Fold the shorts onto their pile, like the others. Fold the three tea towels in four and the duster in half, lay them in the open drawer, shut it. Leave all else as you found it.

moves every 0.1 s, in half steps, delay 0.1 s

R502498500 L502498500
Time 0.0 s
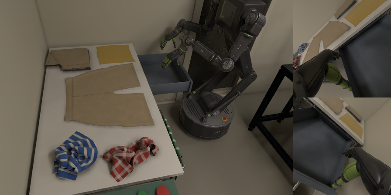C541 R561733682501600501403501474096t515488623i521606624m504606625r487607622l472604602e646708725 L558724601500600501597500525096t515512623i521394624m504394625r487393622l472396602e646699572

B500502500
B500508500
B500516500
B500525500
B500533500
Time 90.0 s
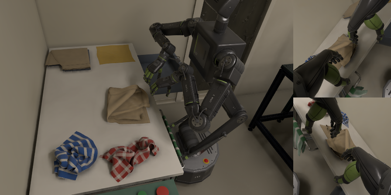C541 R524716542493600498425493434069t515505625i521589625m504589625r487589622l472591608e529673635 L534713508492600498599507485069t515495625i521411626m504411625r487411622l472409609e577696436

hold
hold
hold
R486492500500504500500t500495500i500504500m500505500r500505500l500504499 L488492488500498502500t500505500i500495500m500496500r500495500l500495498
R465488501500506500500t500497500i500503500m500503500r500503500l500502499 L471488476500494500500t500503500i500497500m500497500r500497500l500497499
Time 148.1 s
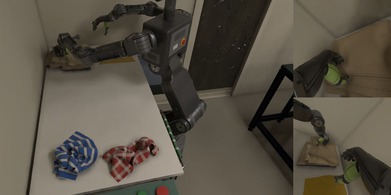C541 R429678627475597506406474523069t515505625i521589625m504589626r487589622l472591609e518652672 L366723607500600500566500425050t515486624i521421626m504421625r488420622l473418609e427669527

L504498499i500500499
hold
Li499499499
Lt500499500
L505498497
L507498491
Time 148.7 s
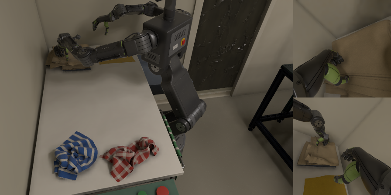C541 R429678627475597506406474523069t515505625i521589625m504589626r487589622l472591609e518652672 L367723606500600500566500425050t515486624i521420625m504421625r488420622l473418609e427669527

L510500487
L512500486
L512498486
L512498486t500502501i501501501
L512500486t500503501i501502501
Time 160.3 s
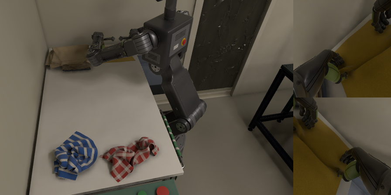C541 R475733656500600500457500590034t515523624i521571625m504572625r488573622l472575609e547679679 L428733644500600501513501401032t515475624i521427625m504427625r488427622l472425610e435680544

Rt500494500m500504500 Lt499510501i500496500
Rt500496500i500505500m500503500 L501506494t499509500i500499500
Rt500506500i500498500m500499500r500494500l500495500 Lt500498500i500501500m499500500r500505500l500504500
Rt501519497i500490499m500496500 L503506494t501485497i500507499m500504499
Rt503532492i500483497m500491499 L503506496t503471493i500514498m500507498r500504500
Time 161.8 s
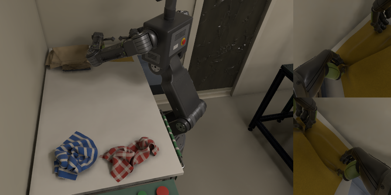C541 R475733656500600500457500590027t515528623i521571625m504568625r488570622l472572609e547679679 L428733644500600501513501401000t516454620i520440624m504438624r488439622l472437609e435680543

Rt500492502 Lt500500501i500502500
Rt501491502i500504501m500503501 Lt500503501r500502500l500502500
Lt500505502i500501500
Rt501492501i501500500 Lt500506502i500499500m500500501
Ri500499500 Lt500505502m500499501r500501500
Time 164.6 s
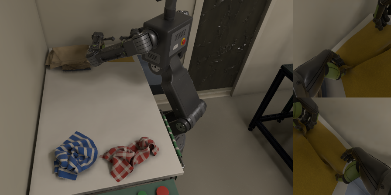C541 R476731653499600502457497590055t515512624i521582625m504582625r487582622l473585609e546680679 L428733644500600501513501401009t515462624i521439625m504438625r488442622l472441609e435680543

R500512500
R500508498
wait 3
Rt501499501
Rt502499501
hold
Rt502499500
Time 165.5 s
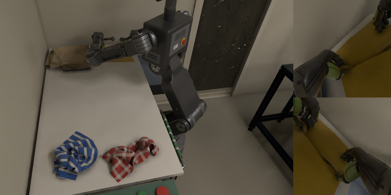C541 R476733654499600502457498590055t514512625i521582625m504582625r487582622l473585609e546681678 L428733644500600501513501401009t515462624i521439625m504438625r488442622l472441609e435680543

hold
Rt502499500
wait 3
Rt501501500i500499500m500499500r500494500l500494500
Rt501508500i500496500m500498500
R500504498t501502500i500499500m500499500
Rt501511499i500495500m500497500l500498500
Rt501501500i500499500m500499500r500498500
Rt501511499i500494500m500497500r500498500l500498500
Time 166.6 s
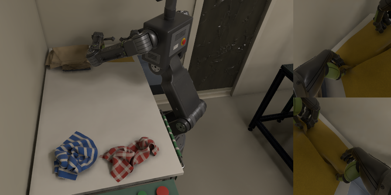C541 R476733653499600502457498590051t514514624i521579625m504581625r487577622l472579609e546681678 L428733644500600501513501401009t515462624i521439625m504438625r488442622l472441609e435680543

Rt500502500i500497500m500495500l500499500
R502504498t501514498i500493499m500496499r500497500l500497500
Rt503526493i500486497m500492498r500496500l500496500
Rt503528493i500485497m500492498r500496500l500495500
R500502500t502517495m500493499r500495500l500495500
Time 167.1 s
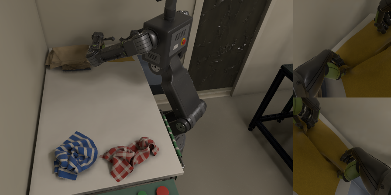C541 R476733653499600502457498590028t515529622i521570624m504575624r488573622l472575609e546681678 L428733644500600501513501401009t515462624i521439625m504438625r488442622l472441609e435680543

R500502498t500502500i500496500m500495500r500494500l500494500
R500502498t499494503i500500501m500497501r500493500l500493500
Rt499491504i500502501
R502504498t499491504i500503502r500496500l500496500
Rt499493503m500500501
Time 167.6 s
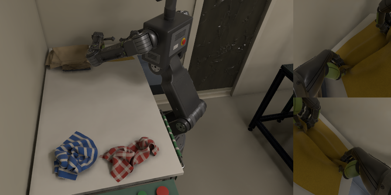C541 R476734654499600503457497590008t516540620i521560623m504567624r488564622l472566609e546681678 L428733644500600501513501401009t515462624i521439625m504438625r488442622l472441609e435680543

Rt499495502i500503501
Rt499493502i500504501m500501501r500502500l500502500
R502504498t499489502i500507501m500502501r500506500l500506500
Rt499488502i500507501m500503501r500507500l500507500
Rt499488502i500507501m500503501l500506500
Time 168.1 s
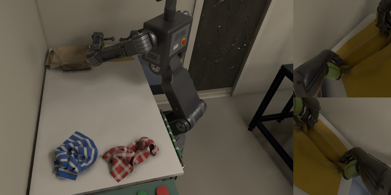C541 R476733654499600503457497590018t515533623i521565625m504567625r488566622l472568609e546681678 L428733644500600501513501401009t515462624i521439625m504438625r488442622l472441609e435680543

Rt500488502i500505501m500503501
R502504498t500496501i500501500m500501500r500495500l500495500
Rt501504500i500496499m500498500
Rt501512498i500492498m500496499
R502504498t502518495i500490497m500495498
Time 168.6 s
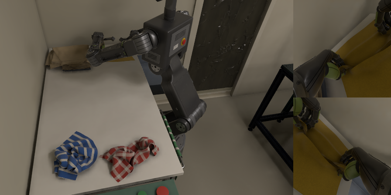C541 R476733653499600502457497590023t515529623i521567625m504569625r488565622l472567609e546681678 L428733644500600501513501401009t515462624i521439625m504438625r488442622l472441609e435680543

Rt502522492i500488497m500494498
Rt502520492i499489497m500494499r500498500l500498500
Rt501511496i499493499
R500502498t501507498i500494499r500497500l500497500
R500504498t501503499i500495499r500497500l501497500
R502504498t500499501i500497500m500499501r500496500l501496500
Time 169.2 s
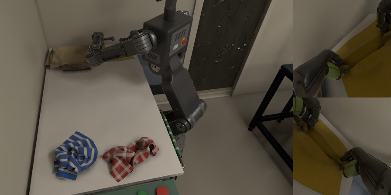C541 R476734653499600503457497590000t516545620i520560624m504562623r488562622l472564609e546681678 L428733644500600501513501401009t515462624i521438625m504438625r488442622l472441609e435680543

Rt500498501i500498500
Rt500497502l500498500
Rt500503499i500496499m500499500
R503504496t501512495i500492497m500496499r500499500l500499500
R501504496t502521490i499488496m501494498
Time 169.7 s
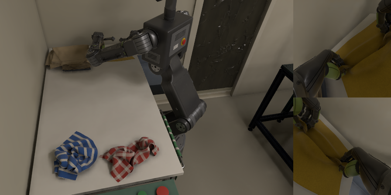C541 R476733654499600503457497590001t516543621i521558624m504560624r488558622l473560609e546681678 L428733644500600501513501401009t515462624i521438625m504438625r488442622l472441609e435680543

Rt504530482i499482492m501491496
Rt505532480i499480491m501491496l500499500
Rt505532480i500479491r500499500
Rt506532480m500491497l500499500
Ri502477490m500491496r500498500l500499500
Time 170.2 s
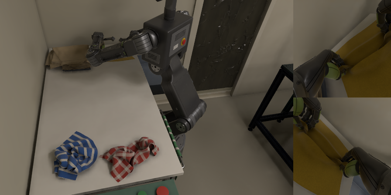C541 R475733653498600503457497590000t513545621i517559624m504558623r488557622l473559609e546681678 L428733644500600501513501401009t515462624i521438625m504438625r488442622l472441609e435680543

Rt508533479m500490496l500498500
Rr500498500
R500504498i498476489
Rl500499500
hold
Rm501491496
hold
Rt505532479r500499500
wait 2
Ri496475489
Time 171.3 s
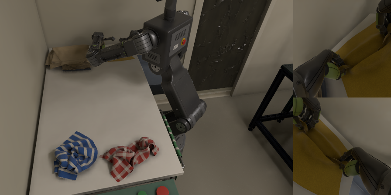C541 R475733653498600503457497590000t517546621i523559625m504556623r488554622l472556609e546681678 L428733644500600501513501401009t515462624i521438625m504438625r488442622l472441609e435680543

Rl500499500
Lt500501500
R502504498t505533479m501491496 Lt501493498i500504499m500502500
Lt502484494i500509498m500505499
Rr500499500 Lt503475489i500513495m500507497
Ri496474488m501490495l500499500 Lt502481491i500511496m500506498r500501500l500501500
Rt505533478 L502502500t502485493i499510496r500502500
L502502500t502487494i499510497m500504499
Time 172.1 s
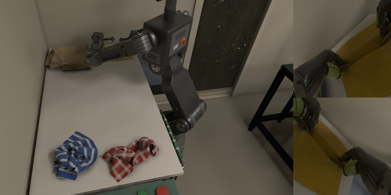C541 R475733653498600503457497590000t517547621i523559625m504556624r488553622l472555609e546681678 L428733644500600501513501401000t516455621i521441624m504441624r488443622l472441609e435680543

Lt501488495i499509497
Lt502487495i500510497
Lt503482492i500513496m501505498l500501500
Lt503479490i500514495m501506498
Lt505468479i499522490m501510495r500501500
Lt505465477i498523489m500511495
Ll500501500
hold
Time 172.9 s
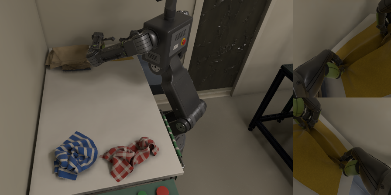C541 R475733653498600503457497590000t517547621i523559625m505556624r488553622l472554609e546681678 L428733644500600501513501401000t515453621i519440625m504442624r488445622l472443609e435680543

Li499525489m501511495r500501500
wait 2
Li499526488l500501500
Lt506467478
R502498500 L502496498
R502484500500498498500 L506484499500500500500
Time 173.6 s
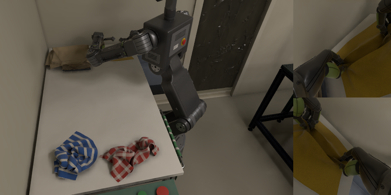C541 R475733653498600503457497590000t517547621i523559625m505556624r488553622l472554609e546681678 L428733644500600501513501401000t516453621i521439625m504443624r488446622l472444609e435680544

R500464500 L508464499502500500500
R500444500502498500500 L509442495504500501500t505467478
R498434500502496500500r500499500 L509432491504500503500
R496432499502494500500e488468512 L507430491504500503500
R494430499504492503500e488464512 L503430490506498501500
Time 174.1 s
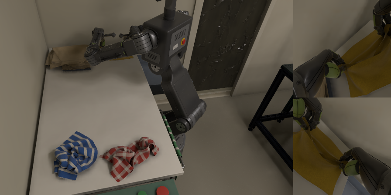C541 R475723654499600503455496589000t517547621i523560626m505556624r488553622l472554609e544678679 L430723643499600503513503401000t517452621i522439626m504443624r488446622l472445609e433677541

R492428499506486503500e492464513 L500430486506494499500
R490428499506482503500e492464511 L499428482506490501500
R488428496505482505500e492464511 L497428477508490501500
R487434494507480505500 L496432475508490501500
R485444494508480503500 L492444473506490501500
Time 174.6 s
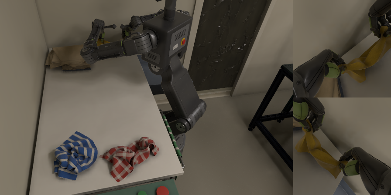C541 R472704654495600507444491582000t517548621i523560626m505556624r488552622l472554609e542668683 L429703639498600509519510402000t517452621i522439626m504443624r488446622l472445609e429671536

R481458495506478503500 L490456472506488501500
R475470494503474505500 L489470468506484501500
R471476494501472504500 L489478466504480503500
R467480493501470504500 L487482462504478503500
R458482494503468505500 L484482459504480503500
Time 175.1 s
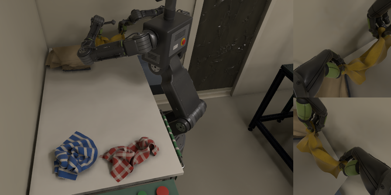C541 R465693652490599510427486567000t517548621i523560626m505556624r488552622l472554609e542662684 L426693631495599514532515407000t517452621i522439626m504443624r488446622l472445609e427668528

R453484493503470505500 L480484455504480503500e498490461
R449488490501470504500 L479488452504480501500
R445490488501470504500 L477490448502480500500
R447492490501472504500e484492496 L479494450502482500500
R457494492501478504500e486494496 L483494461502486502500
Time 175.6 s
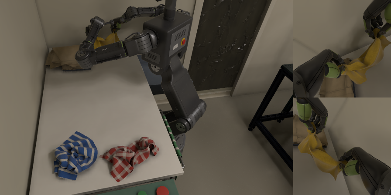C541 R449689650483598508410481540000t517548621i523560626m505555624r488552622l472554609e538659684 L419689618490598516551519416000t517452621i522439626m504443624r488446622l472445609e427667514

R473498494502486502500e490500497 L490496474502490502500
R488498498500494502500e494500497
R500498500
hold
hold
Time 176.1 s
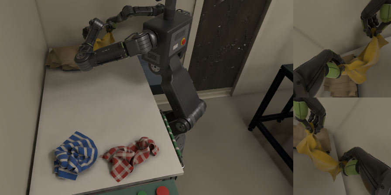C541 R444689649481598507407480532000t517548621i523560626m505555624r488552622l472554609e537659683 L417689613488598517556521420000t517452621i522439626m504443624r488446622l472445609e428666511

hold
hold
hold
R504498501
hold
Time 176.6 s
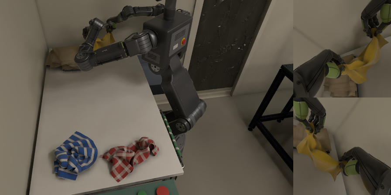C541 R444689649481598507407480532000t517548621i523560626m505555624r488552622l472554609e537659683 L417689613488598517556521420000t517452621i522439626m504443624r488446622l472445609e428666511

hold
hold
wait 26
B497498503
B491493507
B483487513
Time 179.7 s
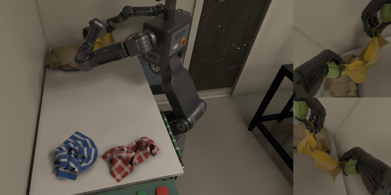C541 R444689649481598507407480531000t517548620i523560626m505555624r488552622l472554609e537659683 L417689613488598517557520420000t517452621i522439626m504443624r488446622l472445609e428666511

L510494499 B476482518
B470477523
B464472527
B459468532
R502500500 B456465535
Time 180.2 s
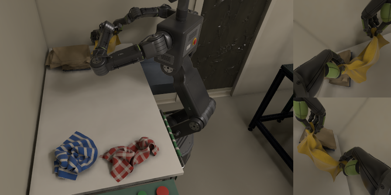C541 R458689640481598505405480524000t517549620i523560626m505555624r488552622l472554609e546659683 L434689602487598516563521425000t517452621i522439626m504443624r488446622l472445609e450666503

B452462538
B449460540
B448458541
B447457542
B446457543
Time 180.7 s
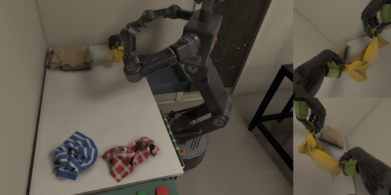C541 R482689629480598502402480509000t518549620i523560626m505555624r488552622l472554609e562659684 L464689588484598514573521435000t517451621i522439626m504443624r488446622l472445609e494667492

B447458542
B449460540
B452462538
B455465535
B460469531
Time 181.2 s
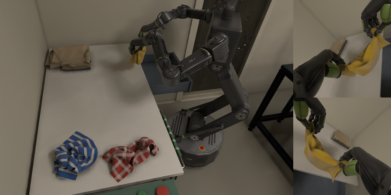C541 R508689621480598499402480494000t518549620i523560626m505555624r488552622l472554609e579659688 L497689577482598511583521448000t517451621i522439626m504443624r488446622l472445609e542667488

B465473527
Rm500490496 B471477523
B477482518
B484488513
Rt504532479i497472487l500499500 B491493507
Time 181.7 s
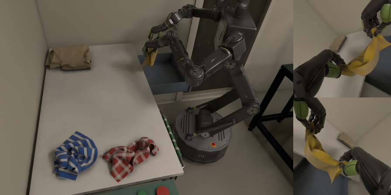C541 R524689619480598497403480485000t518549620i523560626m504554624r488552622l472554609e590659692 L517689575481598509587521455000t516451621i522439626m504443624r488446622l472445609e572667489

hold
hold
Ri498471487
Rm501490495
hold
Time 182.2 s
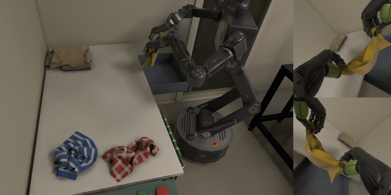C541 R525690618480598497403480484000t517549621i522561626m504554624r488552622l472553609e591659692 L518689574482598509587520456000t516451621i522439626m504443624r488446622l472445609e576667489

Rr500499500
Rt504532478
hold
hold
hold
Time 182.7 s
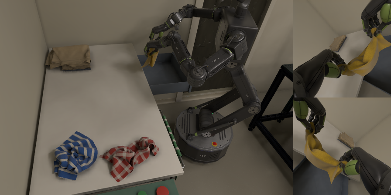C541 R525689618480598497403480484000t517549621i522561626m504554624r488551622l472553609e591659693 L518689574482598509587521456000t516451621i522439626m504443624r488446622l472445609e576667489

hold
hold
hold
R512500516500498500500 L516500513500496500500
R524504532500496500500 L532504527500492500500
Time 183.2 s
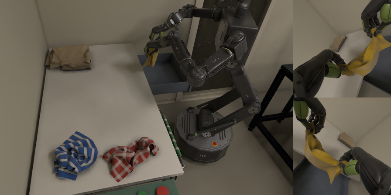C541 R525689618480598497403480484000t517549621i522561626m504554624r488551622l472553609e591659693 L519689574481598509588521456000t516451621i522439626m504443624r488446622l472445609e576667489

R533510549500494500500 L548512543500486500500
R540516560498490500500 L557518553500482500500
R541522565498490500500 L561522555500482502500
R537526562500490500500 L559526555500482502500
R530528555500490500500 L553528552500482500500
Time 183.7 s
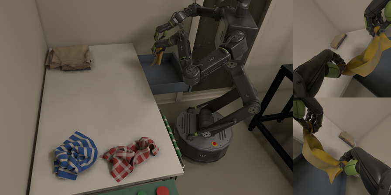C541 R535694633480598495405480477000t517549621i522561626m504554624r488551622l472553609e604660706 L532694587480598507593521469000t516451621i522439626m504443624r488446622l472445609e572673500

R525532552500490500500 L547532549500482498500
R519534549500490500500e556492532 L544536547500482500500e489528571
R513538546500490500500 L540538544500482500500
R508540542498492500500 L536542544500484500500
R506546539498492500500 L532550543498484500500
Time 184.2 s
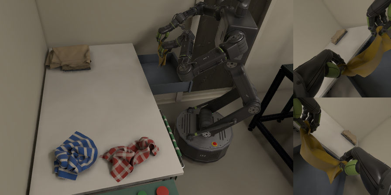C541 R540704647480598493408479468000t517549621i522561626m504554624r488551622l472553609e621659716 L544704600479598503597521486000t516451621i522439626m504443624r488446622l472445609e568682519

R506554539500490500500 L530556541498484500500
R505560537500490500500 L528560541500484500500
R501564535500490500500 L527564538500482500500e522532554
R502566531500492500500 L521566535500484500500e523528550
R498554524500494502500 L514556528502488500500e521524537
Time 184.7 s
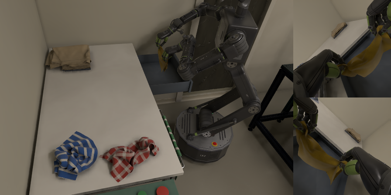C541 R541721658482598491411480460000t517549621i522561626m504554624r488551622l472553609e629661718 L552721612479598499598521501000t516451621i522439626m504443624r488446622l472445609e573692536

R498538514502494502500 L512540518502490500500
R499520504 L507518507
R502504500500500500500 L502504500
hold
hold
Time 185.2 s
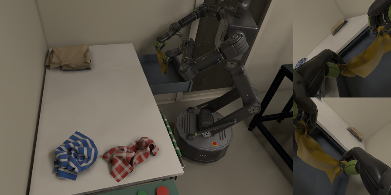C541 R540728661481598491412479457000t517549621i522561626m504554624r488551622l472553609e629663718 L553728615479598498598521507000t516451621i522439626m504443624r488446622l472445609e577696542

hold
hold
R501496496
hold
R501496496
hold
